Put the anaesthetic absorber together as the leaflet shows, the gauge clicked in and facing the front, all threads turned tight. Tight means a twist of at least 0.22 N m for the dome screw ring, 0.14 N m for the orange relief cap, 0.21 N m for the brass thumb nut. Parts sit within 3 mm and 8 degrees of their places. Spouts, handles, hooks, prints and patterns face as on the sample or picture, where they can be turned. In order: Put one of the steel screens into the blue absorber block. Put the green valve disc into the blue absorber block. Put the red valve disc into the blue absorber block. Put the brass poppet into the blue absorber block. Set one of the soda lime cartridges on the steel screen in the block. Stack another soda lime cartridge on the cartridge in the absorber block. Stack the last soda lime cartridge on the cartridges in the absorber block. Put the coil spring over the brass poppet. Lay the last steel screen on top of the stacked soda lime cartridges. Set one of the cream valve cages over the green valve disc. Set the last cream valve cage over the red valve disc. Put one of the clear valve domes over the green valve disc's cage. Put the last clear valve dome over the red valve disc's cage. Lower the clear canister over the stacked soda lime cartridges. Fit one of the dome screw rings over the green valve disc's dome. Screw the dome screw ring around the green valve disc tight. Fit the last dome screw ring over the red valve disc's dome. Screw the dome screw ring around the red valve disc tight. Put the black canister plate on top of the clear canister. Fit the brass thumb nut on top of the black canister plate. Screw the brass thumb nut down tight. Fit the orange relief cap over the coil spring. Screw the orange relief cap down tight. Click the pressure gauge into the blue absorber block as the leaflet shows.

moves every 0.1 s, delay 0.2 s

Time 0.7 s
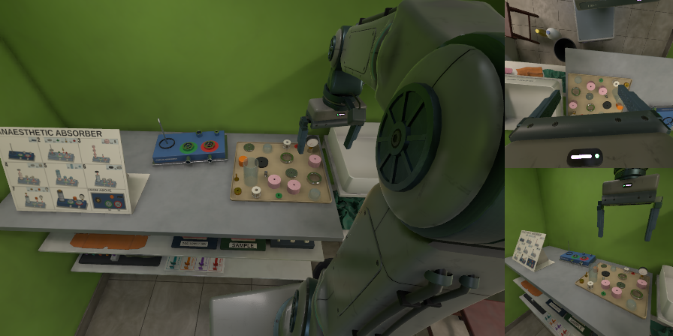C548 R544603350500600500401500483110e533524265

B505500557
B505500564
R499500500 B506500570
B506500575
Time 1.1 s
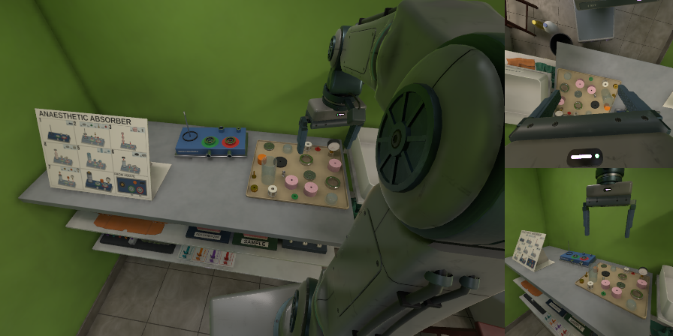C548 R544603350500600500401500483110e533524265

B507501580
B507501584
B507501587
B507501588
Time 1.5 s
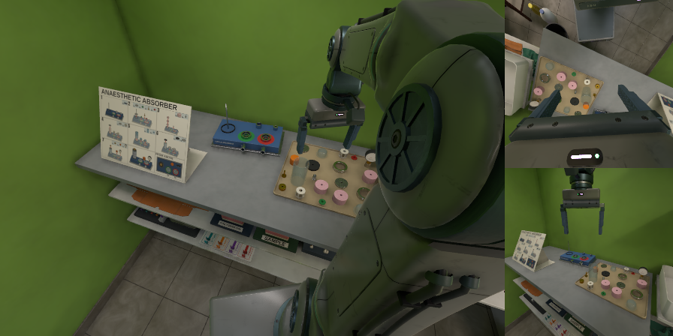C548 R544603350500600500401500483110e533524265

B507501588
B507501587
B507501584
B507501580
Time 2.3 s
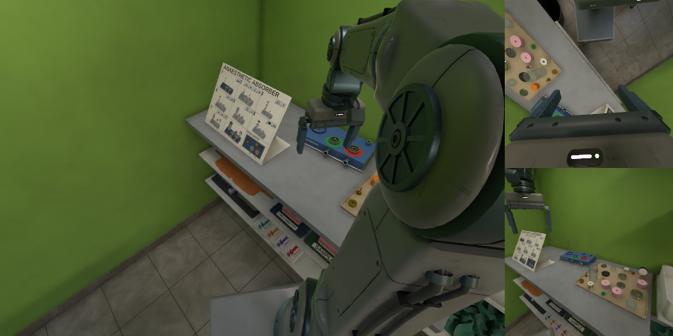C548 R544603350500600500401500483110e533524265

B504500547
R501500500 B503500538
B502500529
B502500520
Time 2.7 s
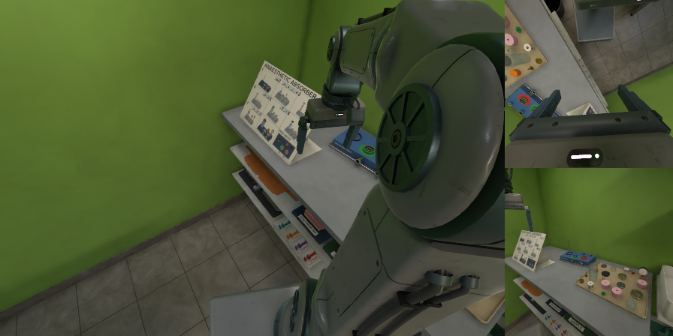C548 R544603350500600500401500483110e533524265

B501500511
R501500500 B506500510
B518501521
B535502541
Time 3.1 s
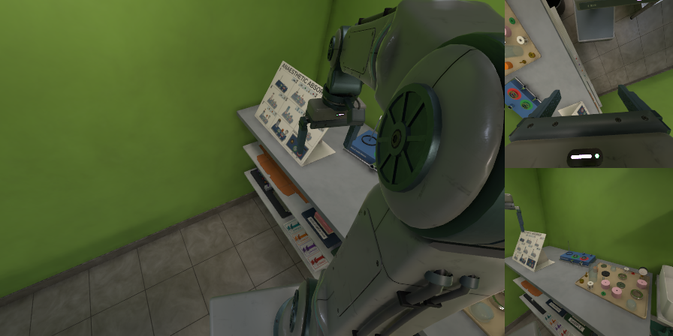C548 R544603350500600500401500483110e533524265

R498501504 B549503556
R498501503 B555503561
B553503558
B544502549
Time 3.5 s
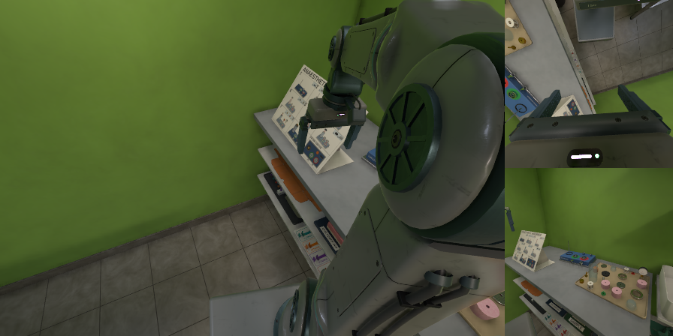C548 R544603350500600500401500483110e533524265

B529501533
B512500513
R502499497 B501500497
B499500488
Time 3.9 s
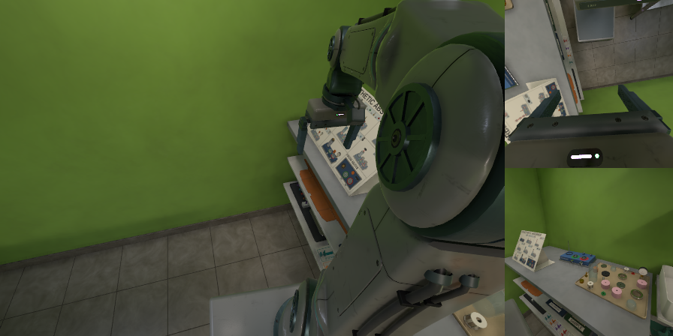C548 R544603350501600500401500483110e533524264

B501500481
B503500474
B503500466
R501499499 B504500458
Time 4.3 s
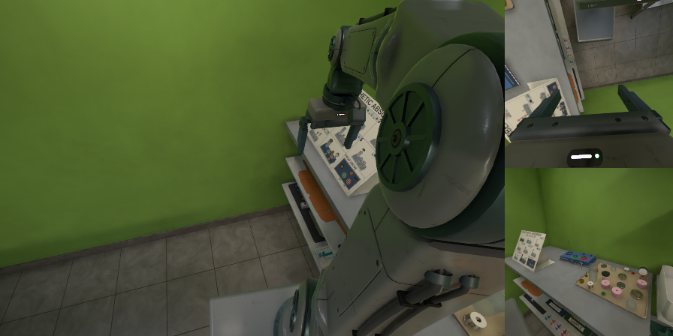C548 R544603350500600500401500483110e533524265

B505500451
R501500501 B506500444
B506500438
B506500432
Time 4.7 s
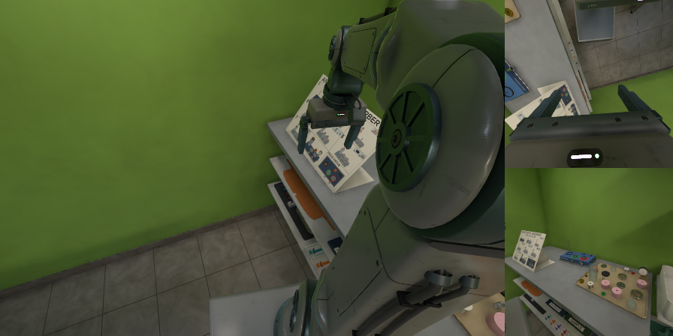C548 R544603350500600500401500483110e533524265

B507500427
B508500423
B508500418
R501500500 B508500414
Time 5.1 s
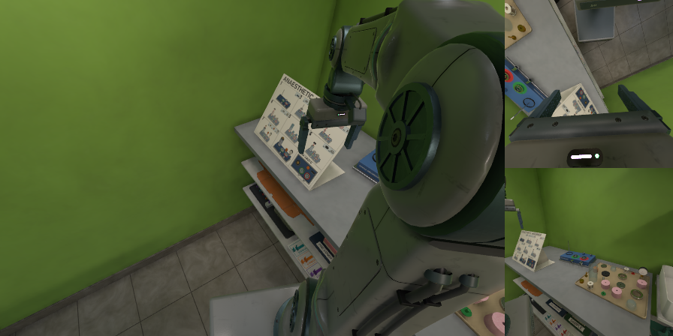C548 R544603350500600500401500483110e533524265

R501500499 B508500411
B509500410
B509500409
B509499408
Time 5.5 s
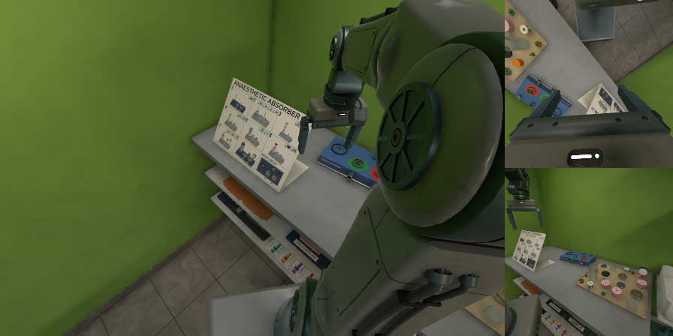C548 R545603350500600500401500483110e533524265

B509499407
B509499408
B508499411
B508499414
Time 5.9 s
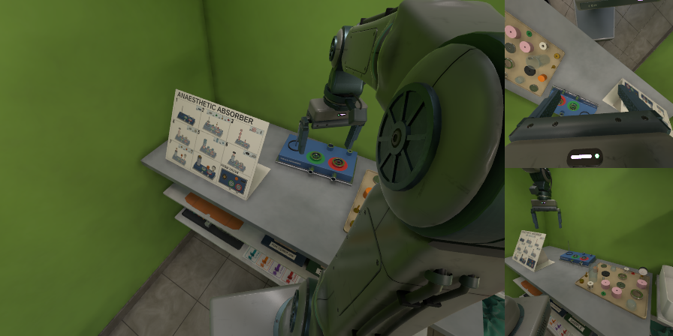C548 R544603350500600500401500483110e533524265

B508499417
B508500420
B507500425
B507500430
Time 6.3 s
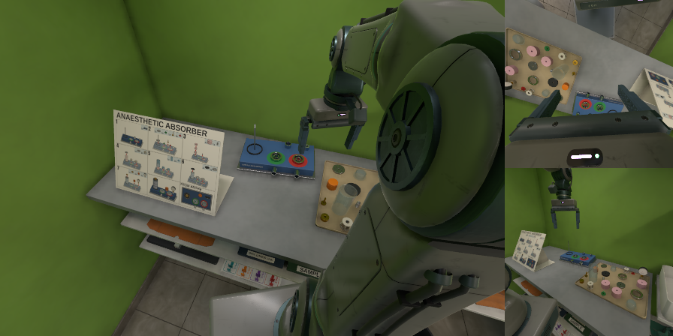C548 R544603350500600500401500483110e533524265

B507500435
B506500441
B505500448
B504500456
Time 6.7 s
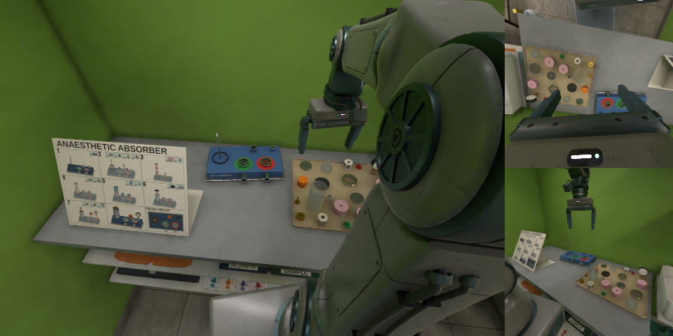C548 R544603350500600500401500483110e533524265

R499500500 B504500463
B503500471
R499500500 B502500478
B501500486
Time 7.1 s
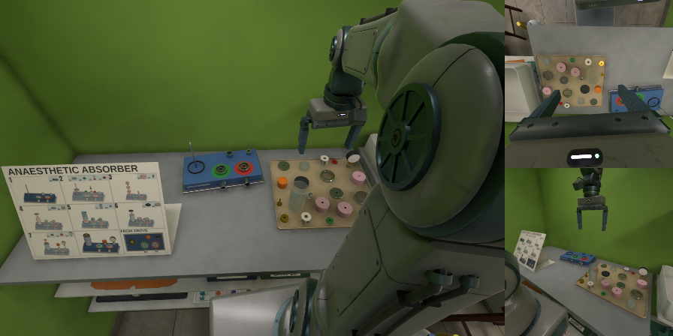C548 R544603350500600500401500483110e533524265

hold
hold
hold
hold
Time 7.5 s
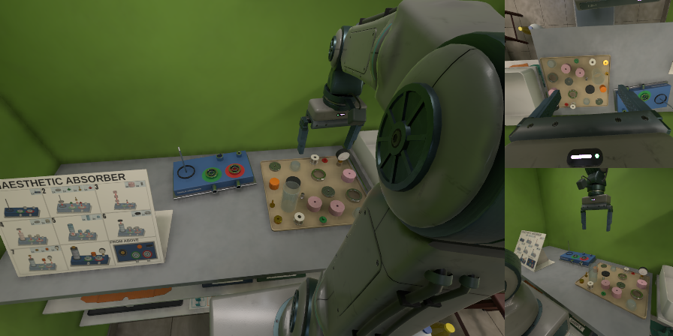C548 R544603350500600500401500483110e533524265

hold
R498504507500500500460 B500500500
R495510514501500500460
R492520525504501501468
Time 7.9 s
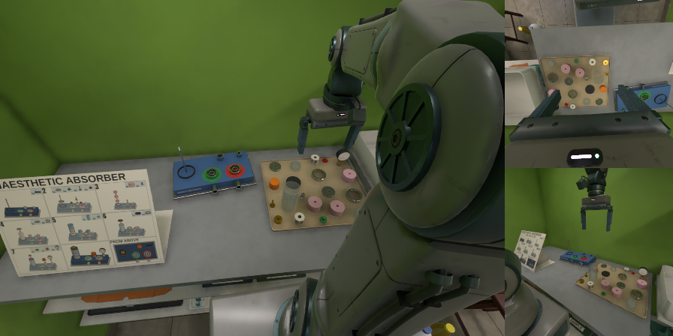C548 R544603350500600500401500483110e533524265

R489529531507503501500
R488535536510504501500
R488537538511504501500
R488538538512504501500
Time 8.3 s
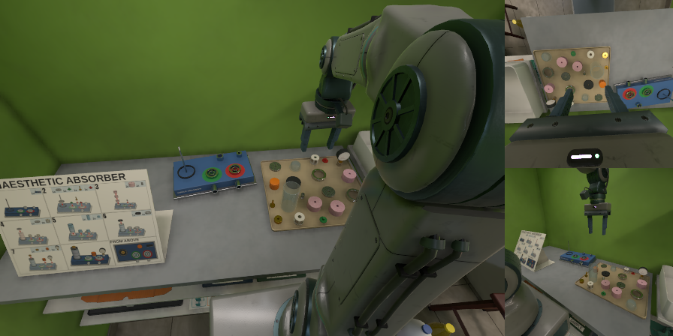C548 R541610359500600505401500485061e534525272

R488538538513504501500
R488538537513504501500
R488538537513504501500
R488539538513504501500
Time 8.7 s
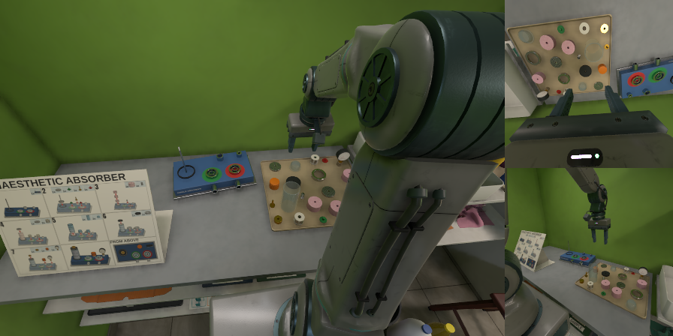C548 R536626374499598520400501491061e536527284

R488539537513504501500
R489539537512504500500
R489539536512504500500
R489540536513504500500
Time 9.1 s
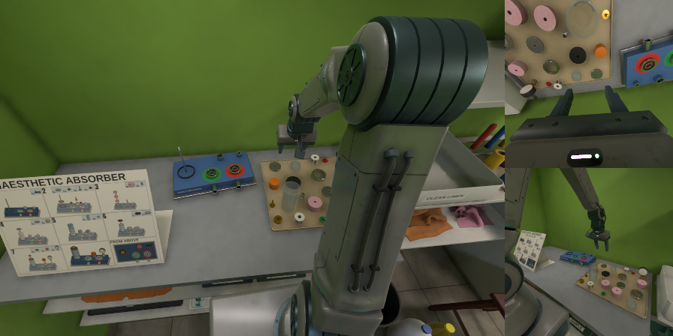C548 R530642389499593537400500496061e535532299

R490541534513504500500
R491540531512504499500
R492538527510504499500
R495532519
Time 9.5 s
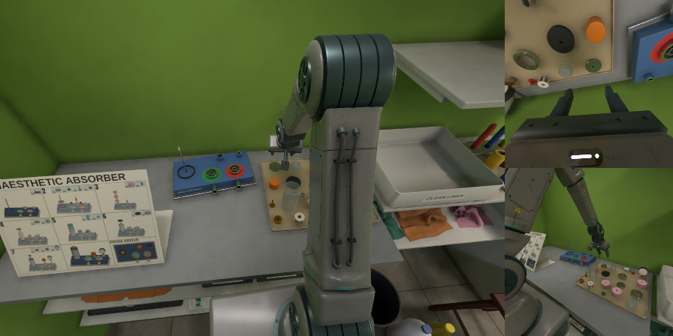C548 R526658403501586552400500502061e527541315

R498524511503501500500
R500512505
hold
hold
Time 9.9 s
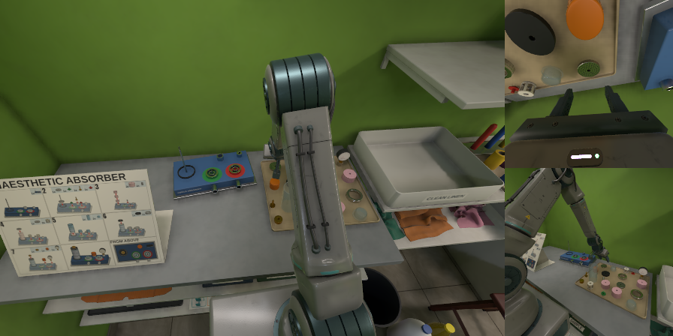C548 R523671411503581559400500505061e517551327

hold
hold
hold
R499506499
R498512498
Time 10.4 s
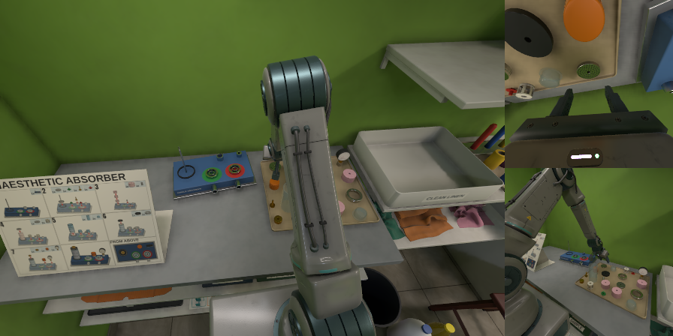C548 R523672412503580560400500505061e516552327

R498518498
R499520499
R501519500
R501515500
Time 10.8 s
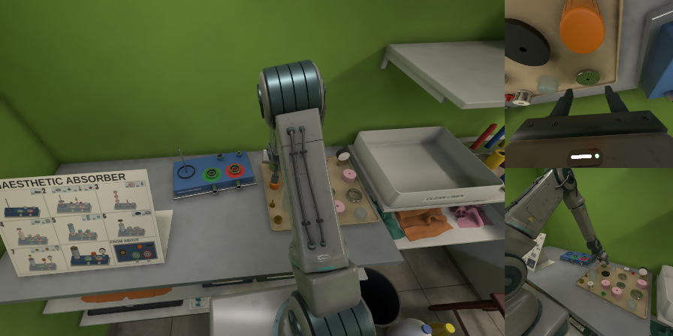C548 R522678411503580560400500505061e515554330

R500508500
hold
hold
hold
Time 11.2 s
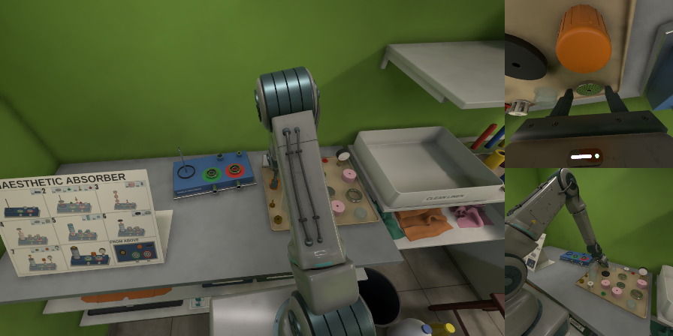C548 R522683411503580560400500505061e514559333

R500500500500500500496
hold
R500500500500500500496
hold
R501500500500500500496
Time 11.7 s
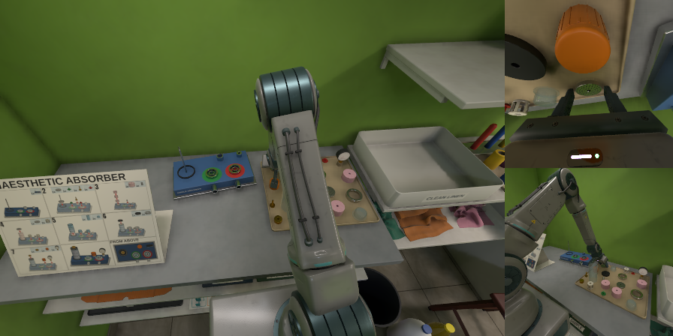C548 R522683411503580560400500505054e514559333

hold
R500500500500500500496
hold
R500500500500500500496
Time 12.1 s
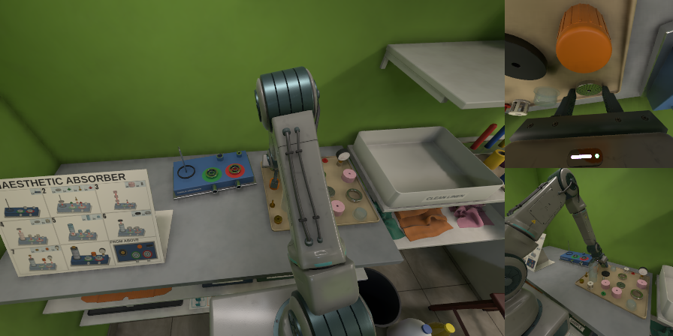C548 R523683411503580560400500505046e514559333

hold
R499495500500500500496
R497486499
R488475497500499500505
R475467495500496500500
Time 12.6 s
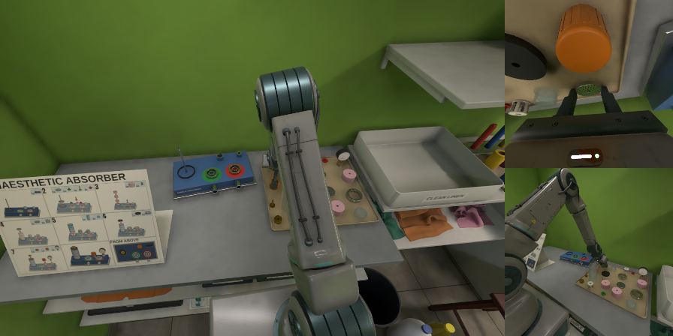C548 R522682411503580560400500505046e514558333

R462464493500494500500
R454465491500492500500
R450468490500491500500
R450470490500491500500
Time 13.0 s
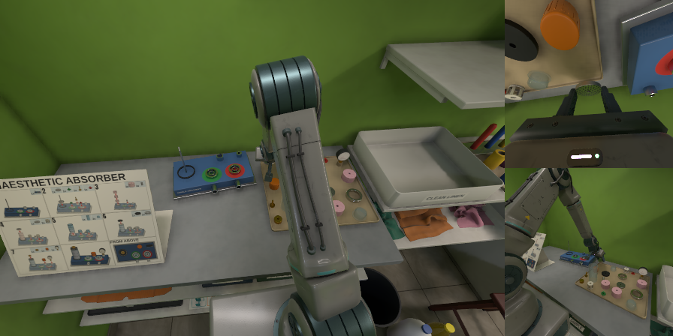C548 R513670410500580560400500501046e511550324

R449472490500491500500
R449472490500491500500
R448472490500490500500
R448473490500490500500
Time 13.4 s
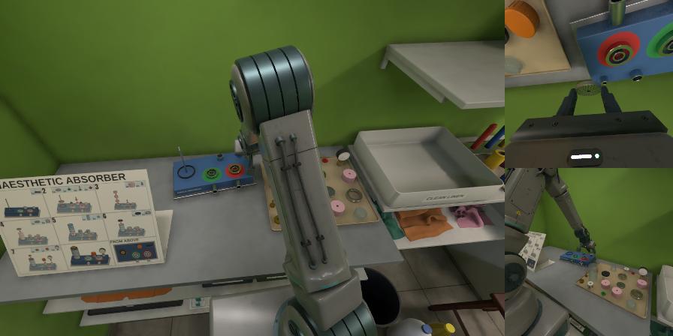C548 R493658405493580560401500488046e505544313

R448474490500491500500
R447474490500491500500
R446475490500491500500
R446477489500491500500
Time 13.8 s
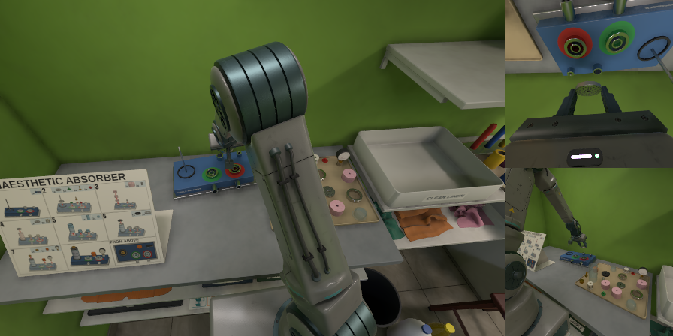C548 R472647401485580558403500475046e501540304

R446480489500491500500
R447484489500492501500
R454491491500494501500
R466500493
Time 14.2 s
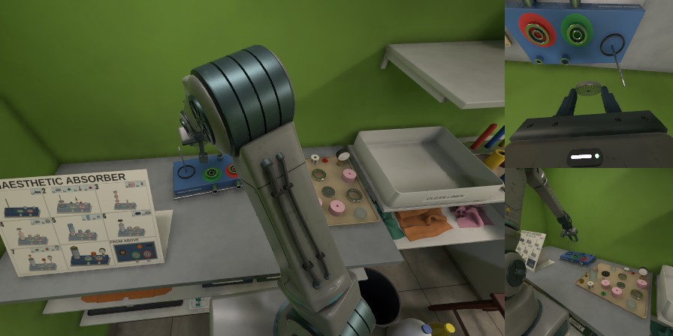C548 R450637396478580556407500463046e497540299

R480504496500498500500
hold
hold
hold
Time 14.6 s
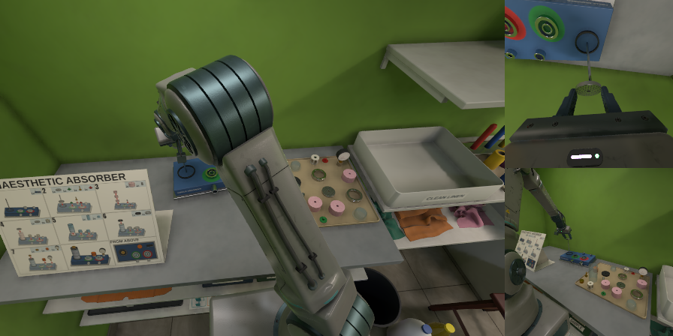C548 R435636393475580554409500458046e491542298

hold
R499501500
R499502500
R499503501500501499500
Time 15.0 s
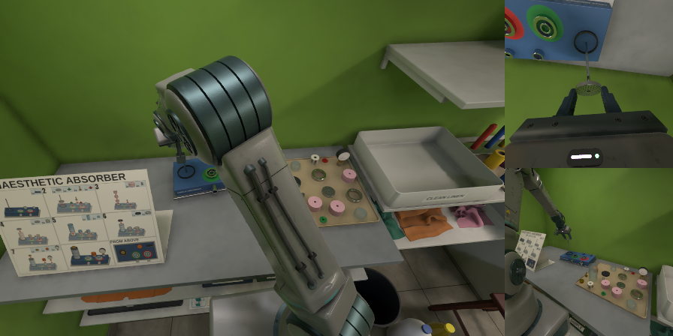C548 R435636393474580554410500457046e491542298

R499503501
R499503501
R500503501
R501503500
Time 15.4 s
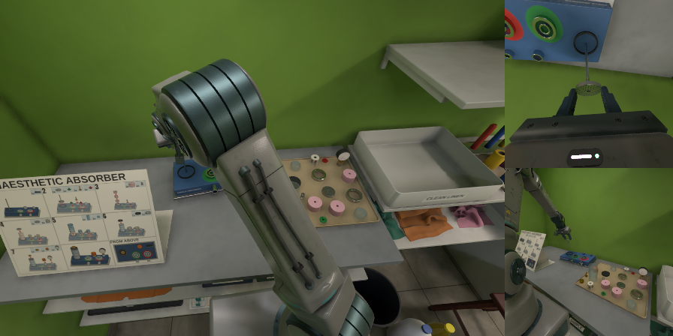C548 R434637393476580554409501458046e490543298

R501504500
R500503500
R500500500
hold
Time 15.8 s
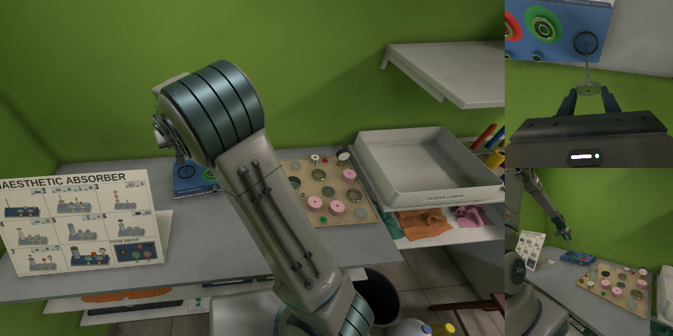C548 R434638393475580555409501458046e489543299

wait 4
R501499500
R501498500
hold
hold
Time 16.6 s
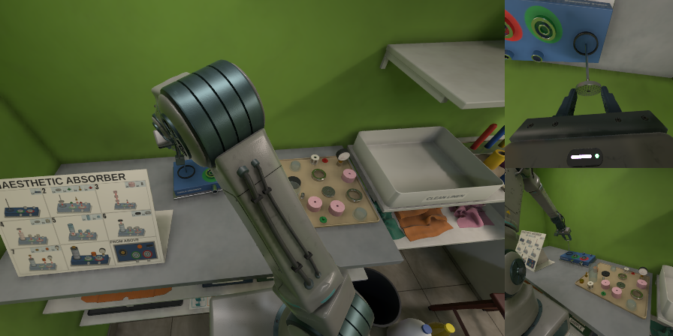C548 R434638393476580554409501458046e489543298

hold
R500500500
R500501500
R500502500
R500503500
R500503500
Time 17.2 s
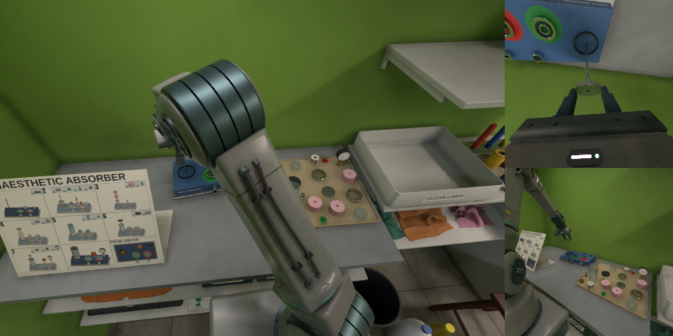C548 R434638393476580554409501458046e489543298

R501504500
R500500500
hold
hold
hold
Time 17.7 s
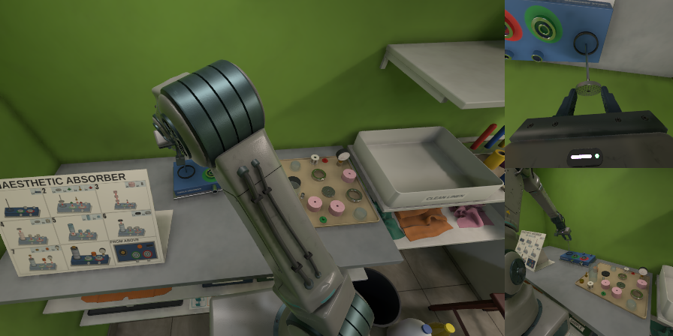C548 R434638393476580554409501458046e489543298

hold
hold
R500499500
R500498499
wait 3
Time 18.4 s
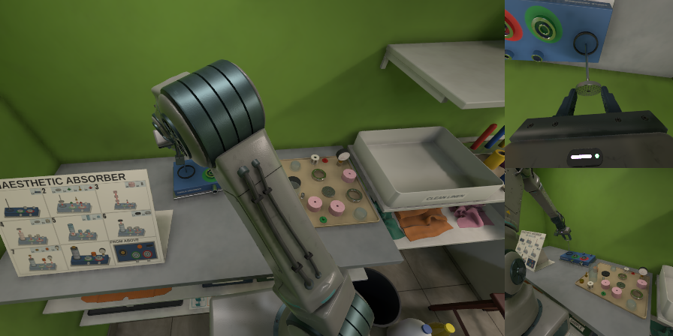C548 R434638393476580554409501458046e489543298

hold
R500501500
R500502500
R500503500
R501503500
R501503500
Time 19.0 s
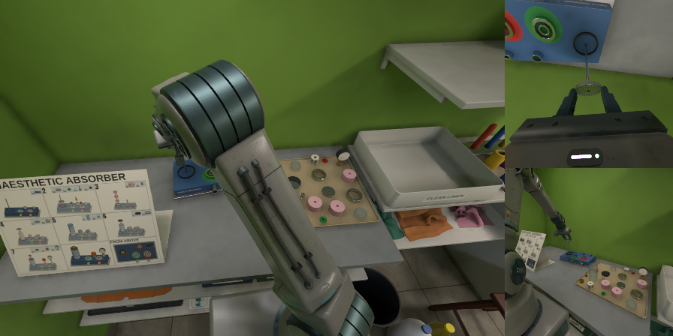C548 R434638393476580554409501458046e489543298

R500503501
R500502500
R500502500
hold
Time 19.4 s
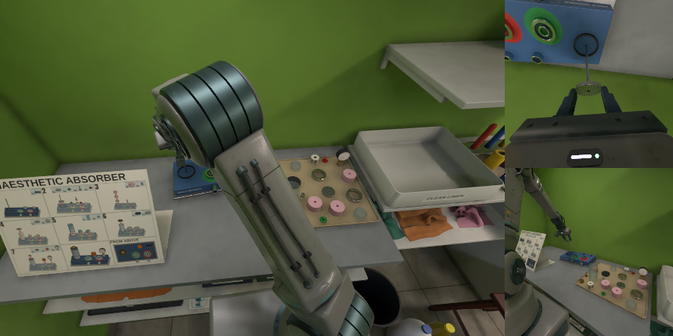C548 R434639393476580554409501458046e489544299

hold
hold
R500504501497500498500
R500509501495500497500
R500517501495500498500
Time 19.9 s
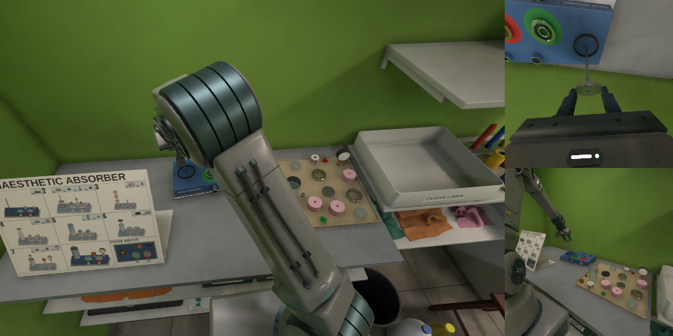C548 R434640393476580554409501458046e488544299

R500522501499499500500
R500527501503500502500
R500527501506500503500
R500527500
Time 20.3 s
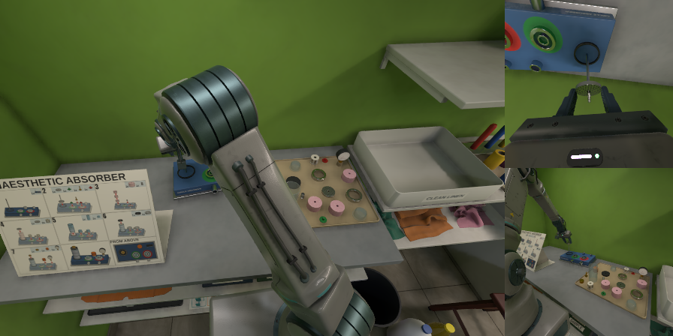C548 R434647393477583550409501458046e487546303

R500526500
R501526501
R500526501
R500526501
